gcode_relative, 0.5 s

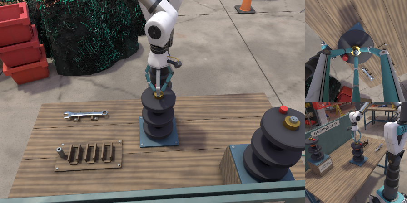R 462 112 291, 0 0 -100, 69 -73 0, 28, tips 0 -20 200, 18 10 200, -18 10 199. Base. Camera 1139 296 971, -65 -20 -73, -29 96 -1

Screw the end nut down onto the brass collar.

G91 G1 X0.8 Y-0.5 Z0.5 A0.1 B-0.1 C62.5 S27.8
